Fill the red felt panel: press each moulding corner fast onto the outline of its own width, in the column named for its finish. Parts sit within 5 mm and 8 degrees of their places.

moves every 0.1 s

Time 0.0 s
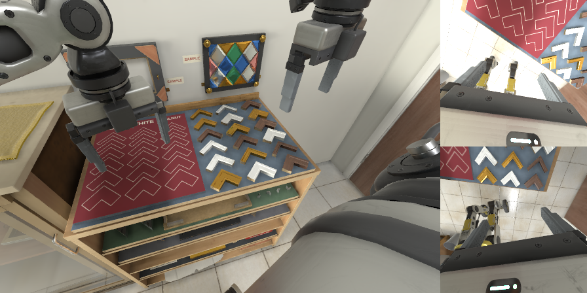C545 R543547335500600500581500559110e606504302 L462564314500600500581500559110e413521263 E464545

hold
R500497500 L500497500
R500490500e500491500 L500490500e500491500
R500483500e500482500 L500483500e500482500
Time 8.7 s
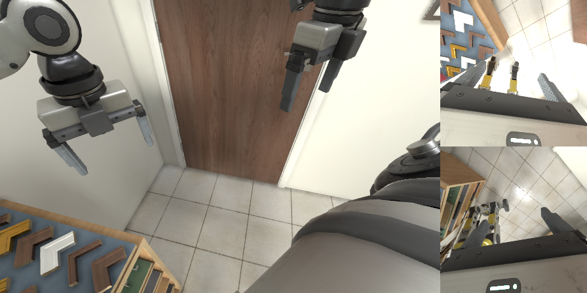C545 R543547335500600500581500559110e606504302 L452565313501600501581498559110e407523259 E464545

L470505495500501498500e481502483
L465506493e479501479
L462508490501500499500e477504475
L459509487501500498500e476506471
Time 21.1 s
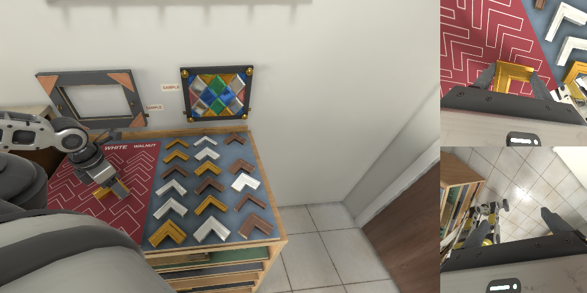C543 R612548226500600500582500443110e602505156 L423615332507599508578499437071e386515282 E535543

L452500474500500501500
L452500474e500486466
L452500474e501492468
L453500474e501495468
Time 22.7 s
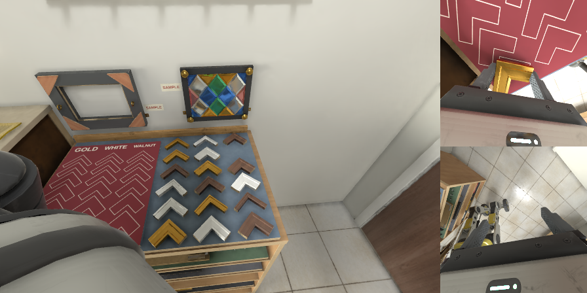C543 R612547226500600500582500443110e602505156 L380623308506599508578500437071e385513256 E535543

L500514500
L501510501500500500511
L500505500
hold
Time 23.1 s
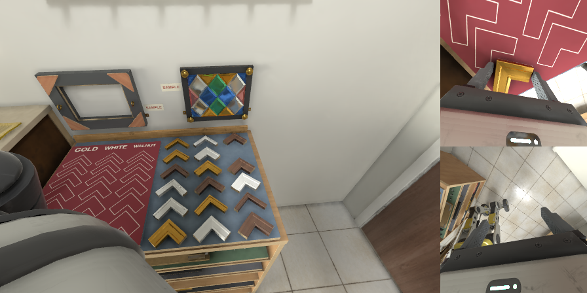C543 R612547226500600500582500443110e602505156 L380626308506599508577500437082e385516258 E535543

hold
L501499500
L501492500
L500485501
L500488500
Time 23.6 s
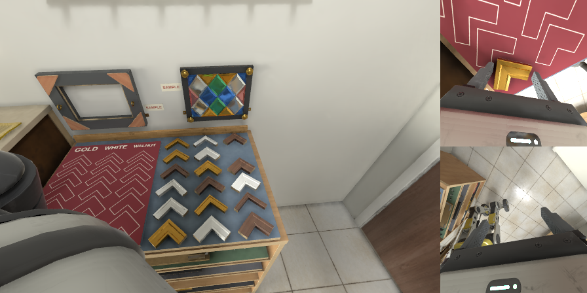C543 R612547226500600500582500443110e602505156 L380623308506599508577500437082e385514257 E535543

L500495500
hold
hold
L500500500500500500460
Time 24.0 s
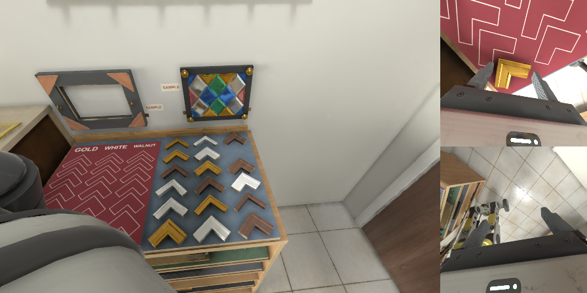C543 R612547226500600500582500443110e602505156 L380622308507599508577500437082e386513256 E535543

L500500500500500500460
L500500500500500500476
hold
hold
L500503500
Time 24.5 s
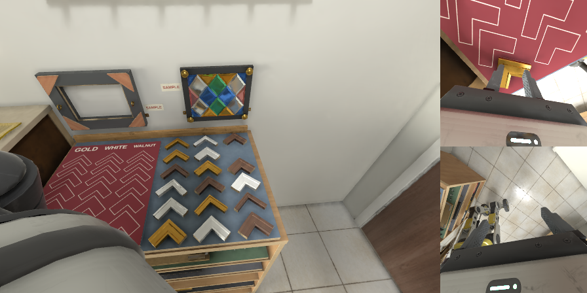C543 R612547226500600500582500443110e602505156 L380622308506599508577500437040e386513256 E535543

L500505500
L500504500
L500502500
L500502500
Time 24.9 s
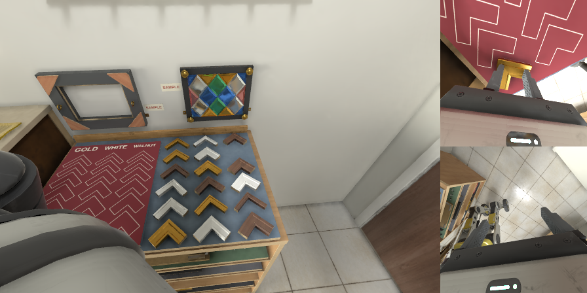C543 R612547226500600500582500443110e602505156 L380623308507599508577500437040e385514257 E535543

hold
L500501501
L500501500
L500501500
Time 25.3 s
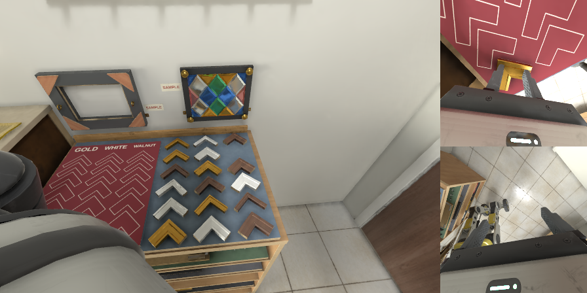C543 R612547226500600500582500443110e602505156 L380624308507599508577500437040e385514257 E535543

L500501500
L500502500
hold
L500503500
L500504500
L500506500
L500508500
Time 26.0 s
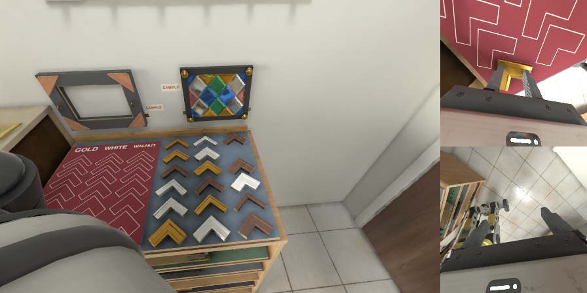C543 R612548226500600500582500443110e601505156 L380624308506599509577501437040e385515258 E535543

L500509500
hold
hold
L500498500
L501488500
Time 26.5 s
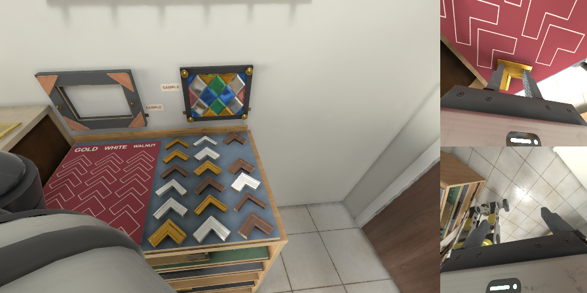C543 R612547226500600500582500443110e602505156 L380623308506600508577500437040e385514257 E535543

L506481502
L514481503
L525486507
L536491511500500500538
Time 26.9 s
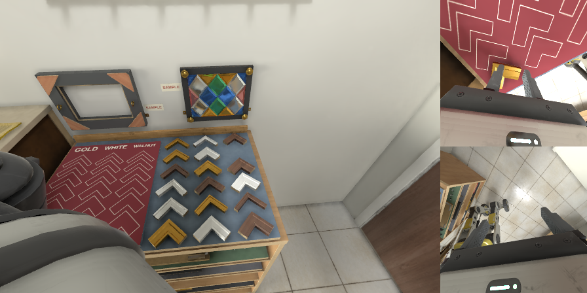C543 R612547226500600500582500443110e602505156 L388616310506599508577500437040e387508257 E535543

L545495514499500500500e501491521
L549498515e500497525
L551500515499499500500e499502527
L552501515499499501500e497508527
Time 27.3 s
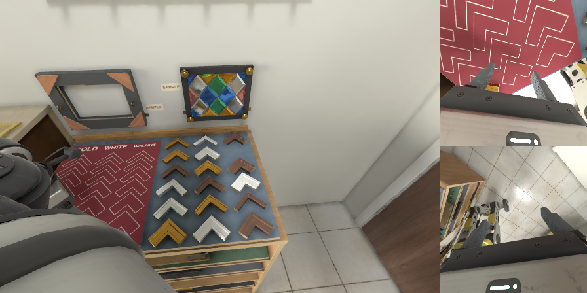C543 R612547226500600500582500443110e602505156 L407615316506600507578500437078e387506267 E535543

L552500515
L551500515
L551500514499499500500
L551500515
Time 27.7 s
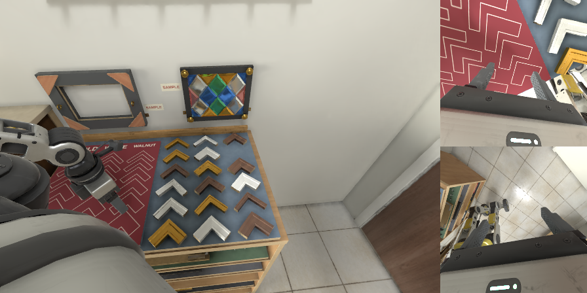C543 R612547226500600500582500443110e602505156 L432615323505600505578500437078e387513282 E535543

L551500515499499501500
L552501514499499501500
L552500514499499500500
L551500515499499500500
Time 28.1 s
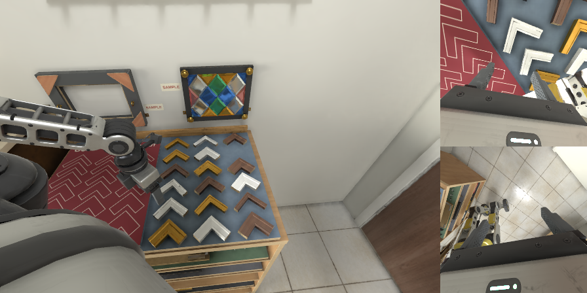C543 R612547226500600500582500443110e602505156 L455615330503600504579500438078e392525302 E535543

L551500515499499501500
L551500515499499501500
L551500514
L552500514499499500500e542518536
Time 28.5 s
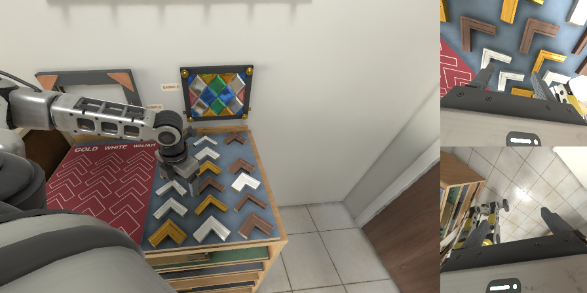C543 R612547226500600500582500443110e602505156 L478615336502600502580500439078e407537320 E535543

L552500515
L551500515
L551501514499500500500
L551500514499500501500
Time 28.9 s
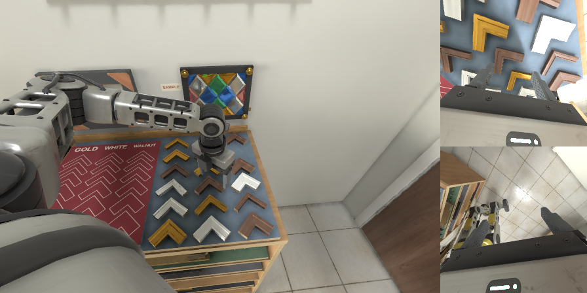C543 R612547226500600500582500443110e602505156 L500615343501600501580500440078e427543333 E535543

L552500515
L550501515500499500500
L543507513
L535512510500500500500e538507503
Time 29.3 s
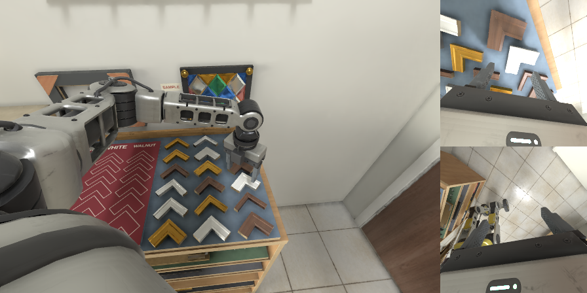C543 R612547226500600500582500443110e602505156 L520617349500600500581500441078e448548338 E535543

L523516506e527505501
L513516504
L505511502
L501506501
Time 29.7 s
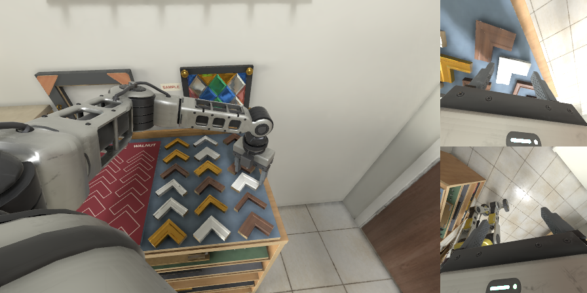C543 R612547226500600500582500443110e602505156 L526623350500600500580500441078e457550338 E535543

L500503500
hold
hold
hold
L500508499
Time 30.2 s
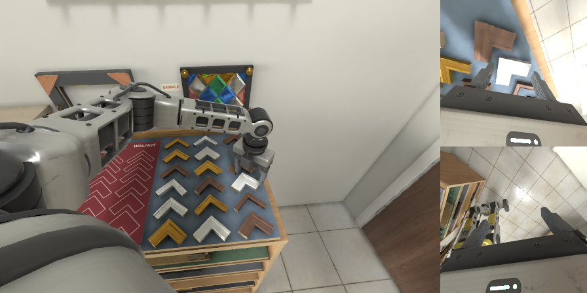C543 R612547226500600500582500443110e602505156 L526623350500600500580500441078e457550338 E535543

L500516499
L500516499
L500511500
L500506500
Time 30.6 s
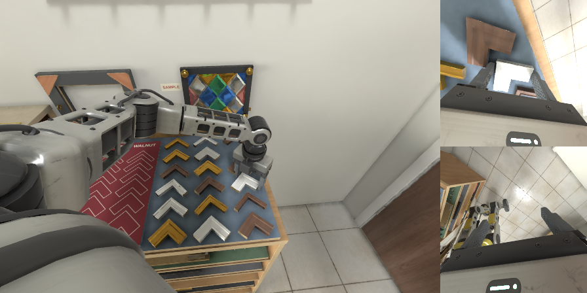C543 R612547226500600500582500443110e602505156 L526629350500600500580500440078e458553337 E535543

hold
hold
L500500500500500500483
hold
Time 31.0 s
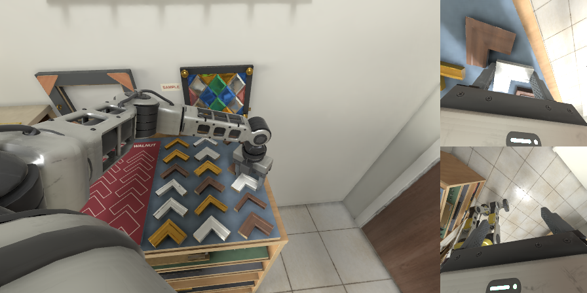C543 R612547226500600500582500443110e602505156 L526630350500600500580500440071e458553337 E535543

hold
hold
L500498500
L499489500
L496479499
